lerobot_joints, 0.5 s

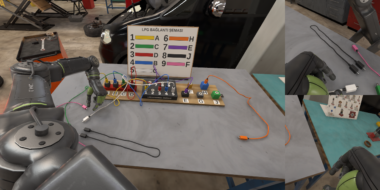R joints 103 80 -93 105 79 -64 41, 494 -394 1037, 3 17 -99, 98 -17 0, 12, tips 15 28 124, 15 66 125, 6 44 74, -10 40 66, -21 39 60. L joints 62 78 -84 61 126 -110 -88, 247 510 875, -64 -6 -76, -10 99 1, 12, tips 15 -28 124, 15 -66 126, 7 -44 74, -10 -40 66, -21 -39 59. Torso joints 405. Base. Head 39 45. Camera 85 52 1376, 55 44 -71, 63 -78 0
{"right_j1.pos": 103.0, "right_j2.pos": 80.5, "right_j3.pos": -92.6, "right_j4.pos": 105.3, "right_j5.pos": 79.5, "right_j6.pos": -63.8, "right_j7.pos": 41.0, "right_grip.pos": 12, "right_thumb_x.pos": 14.8, "right_thumb_y.pos": 27.8, "right_thumb_z.pos": 124.1, "right_index_x.pos": 15.1, "right_index_y.pos": 65.6, "right_index_z.pos": 125.3, "right_middle_x.pos": 6.2, "right_middle_y.pos": 43.6, "right_middle_z.pos": 74.4, "right_ring_x.pos": -10.0, "right_ring_y.pos": 40.0, "right_ring_z.pos": 66.1, "right_little_x.pos": -21.3, "right_little_y.pos": 38.7, "right_little_z.pos": 59.5, "left_j1.pos": 61.9, "left_j2.pos": 77.6, "left_j3.pos": -84.2, "left_j4.pos": 61.4, "left_j5.pos": 126.1, "left_j6.pos": -110.5, "left_j7.pos": -88.1, "left_grip.pos": 12, "left_thumb_x.pos": 15.3, "left_thumb_y.pos": -28.0, "left_thumb_z.pos": 124.3, "left_index_x.pos": 14.8, "left_index_y.pos": -65.7, "left_index_z.pos": 125.7, "left_middle_x.pos": 6.7, "left_middle_y.pos": -43.5, "left_middle_z.pos": 73.8, "left_ring_x.pos": -10.1, "left_ring_y.pos": -39.9, "left_ring_z.pos": 65.7, "left_little_x.pos": -21.1, "left_little_y.pos": -39.1, "left_little_z.pos": 59.1, "t1.pos": 404.9, "forward.pos": 0.0, "left.pos": 0.0, "turn_left.pos": 0.0, "pan.pos": 39.0, "tilt.pos": 45.3}

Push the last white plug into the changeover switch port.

{"right_j1.pos": 103.0, "right_j2.pos": 80.5, "right_j3.pos": -92.6, "right_j4.pos": 105.3, "right_j5.pos": 79.5, "right_j6.pos": -63.8, "right_j7.pos": 41.0, "right_grip.pos": 12, "right_thumb_x.pos": 14.7, "right_thumb_y.pos": 27.9, "right_thumb_z.pos": 124.1, "right_index_x.pos": 14.4, "right_index_y.pos": 66.1, "right_index_z.pos": 124.8, "right_middle_x.pos": 6.1, "right_middle_y.pos": 43.6, "right_middle_z.pos": 74.6, "right_ring_x.pos": -10.1, "right_ring_y.pos": 40.8, "right_ring_z.pos": 65.8, "right_little_x.pos": -21.1, "right_little_y.pos": 38.6, "right_little_z.pos": 59.5, "left_j1.pos": 61.5, "left_j2.pos": 76.4, "left_j3.pos": -84.4, "left_j4.pos": 62.4, "left_j5.pos": 123.0, "left_j6.pos": -111.3, "left_j7.pos": -91.2, "left_grip.pos": 12, "left_thumb_x.pos": 15.8, "left_thumb_y.pos": -27.3, "left_thumb_z.pos": 124.2, "left_index_x.pos": 14.7, "left_index_y.pos": -65.4, "left_index_z.pos": 125.6, "left_middle_x.pos": 6.6, "left_middle_y.pos": -43.7, "left_middle_z.pos": 73.3, "left_ring_x.pos": -10.1, "left_ring_y.pos": -39.6, "left_ring_z.pos": 65.9, "left_little_x.pos": -20.7, "left_little_y.pos": -39.1, "left_little_z.pos": 59.3, "t1.pos": 404.9, "forward.pos": 0.0, "left.pos": 0.0, "turn_left.pos": 0.0, "pan.pos": 38.9, "tilt.pos": 45.3}
